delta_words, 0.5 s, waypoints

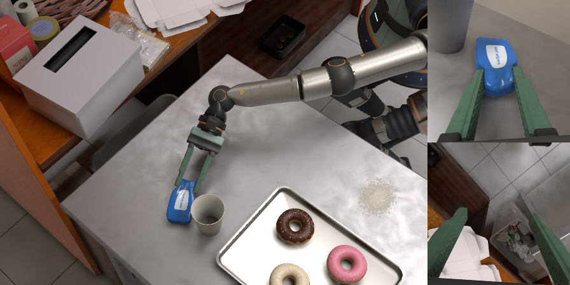R 207 1027 1247, 0 100 0, 6 0 -100, 80. L -111 1201 658, -38 38 -84, -91 -33 26, 35. Camera 1225, -3 84 54, 100 4 0

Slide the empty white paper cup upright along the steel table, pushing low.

R right 0 L left 18 down 4 away 81 tipnear 3 cw 9 tipright 6 close 1
